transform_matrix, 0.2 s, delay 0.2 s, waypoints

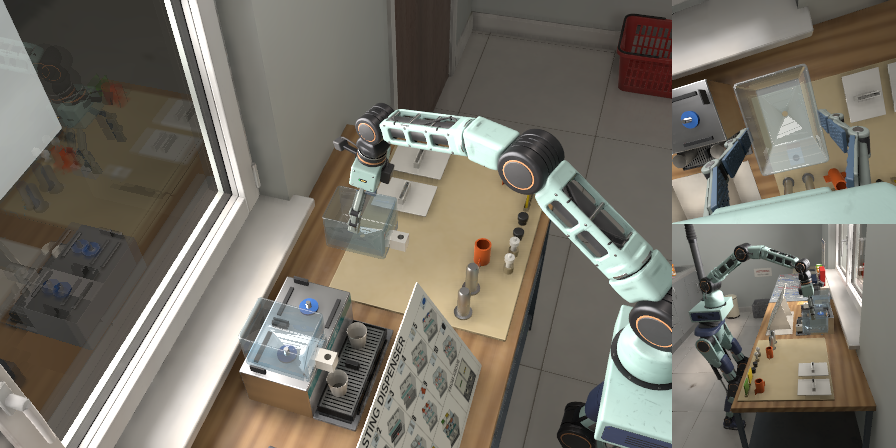R 692 -208 230, 17 0 -99, 0 -100 0, 109. Base. Camera 203 919 1583, 30 -59 -75, -93 -36 -8
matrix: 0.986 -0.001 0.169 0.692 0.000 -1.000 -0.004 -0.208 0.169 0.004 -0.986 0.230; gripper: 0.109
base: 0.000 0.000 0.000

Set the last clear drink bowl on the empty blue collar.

matrix: 0.986 -0.006 0.165 0.710 -0.007 -1.000 0.001 -0.116 0.165 -0.002 -0.986 0.270; gripper: 0.100
